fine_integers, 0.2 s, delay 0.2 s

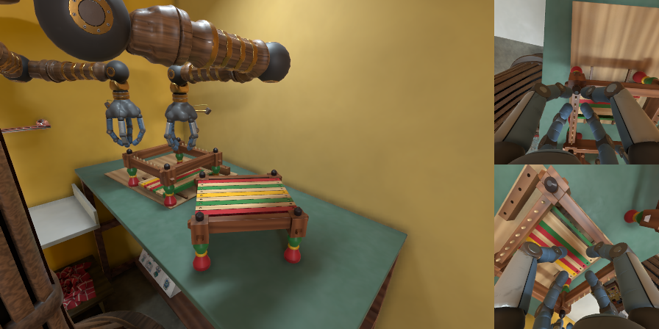R 575 1 212, -1 0 -100, -99 17 1, 57, tips 0 -39 179, 38 0 179, 0 38 179, -38 0 179. L 481 219 213, 0 0 -100, 78 63 0, 30, tips 0 24 177, 24 0 178, 0 -26 177, -24 0 178. Base. Camera -201 -662 517, 85 39 -37, 43 -90 3
57536,105,21178,20141,-23959,-65,5721,0,-3852,17885,3848,-8,17882,-24,3830,17881,-3830,46,17859,48133,21854,21297,13581,28326,-34,3034,0,2442,17725,2418,-2,17758,-31,-2552,17738,-2426,-14,17783,0,0,0

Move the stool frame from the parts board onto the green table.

67725,2952,20728,25986,-17694,-16,5718,0,-3843,17882,3920,-9,17888,-25,3844,17877,-3845,46,17855,47288,16973,21621,5118,30992,-62,5728,0,3842,17825,3853,-2,17899,-30,-3807,17842,-3826,-14,17883,-6,-2,-4
